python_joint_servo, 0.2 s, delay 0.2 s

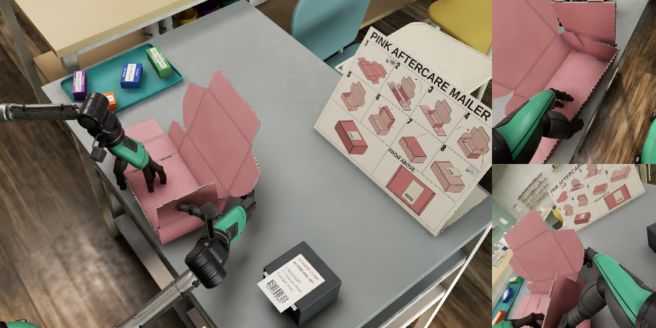R joints 43 18 -4 72 65 -59 36, 679 -162 922, 12 93 -36, 96 -20 -21, 96, tips 15 -27 114, 21 130 107, 4 119 117, -13 118 115, -28 112 97. L joints 71 20 -61 76 60 -83 17, 562 38 857, -33 10 -94, -81 48 34, 65, tips 22 -41 124, 21 -106 124, -3 -135 115, -12 -106 122, -28 -104 102. Torso joints 228. Base. Camera 324 -758 1895, 38 50 -78, 80 -60 0
right.servo_j([0.747, 0.312, -0.076, 1.264, 1.142, -1.038, 0.626])
right.gripper.move(0.096)
right.move_thumb(0.015, -0.027, 0.114)
right.move_index(0.021, 0.130, 0.107)
right.move_middle(0.004, 0.119, 0.117)
right.move_ring(-0.013, 0.118, 0.115)
right.move_little(-0.028, 0.112, 0.097)
left.servo_j([1.236, 0.356, -1.059, 1.324, 1.042, -1.444, 0.305])
left.gripper.move(0.065)
left.move_thumb(0.022, -0.041, 0.124)
left.move_index(0.021, -0.106, 0.124)
left.move_middle(-0.003, -0.135, 0.115)
left.move_ring(-0.012, -0.106, 0.122)
left.move_little(-0.028, -0.104, 0.102)
torso.move(0.228)
base.move(0.000, 0.000, 0.000)

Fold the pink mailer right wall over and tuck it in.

right.servo_j([0.695, 0.331, -0.070, 1.363, 1.102, -1.016, 0.660])
right.move_thumb(0.015, -0.018, 0.119)
right.move_index(0.021, 0.129, 0.107)
right.move_middle(0.004, 0.114, 0.120)
right.move_ring(-0.013, 0.105, 0.122)
right.move_little(-0.028, 0.103, 0.103)
left.servo_j([1.266, 0.291, -1.064, 1.179, 1.091, -1.500, 0.250])
left.gripper.move(0.063)
left.move_thumb(0.022, -0.042, 0.124)
